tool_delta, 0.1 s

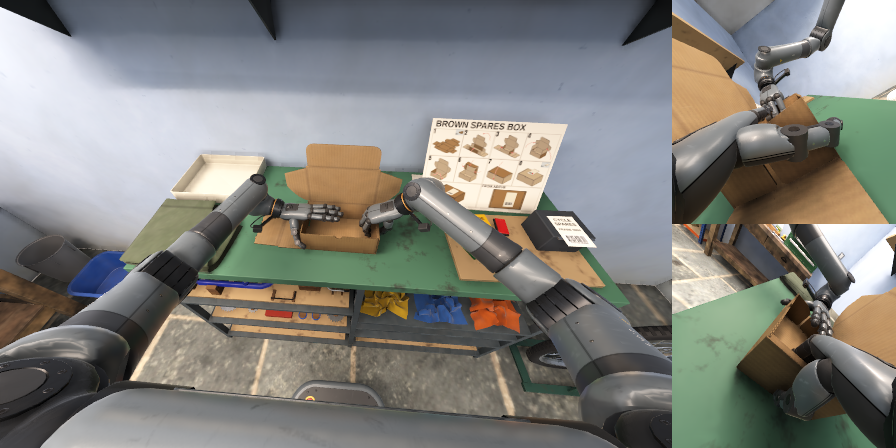R 124 583 454, -6 99 9, -99 -7 10, 12, tips 16 33 122, 25 61 123, 6 62 123, -14 62 122. L -66 600 472, 53 84 -12, -84 53 -2, 96, tips 99 -29 87, 34 -146 93, 6 -153 101, -22 -144 97. Base. Head 4 50. Camera 608, 0 76 64, 100 0 0

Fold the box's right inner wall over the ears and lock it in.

R499503504500501500488t503520493i499490497m500497499r500495498 L500507508501503498500t499498501i500500499m500501500r500500500 B500500500
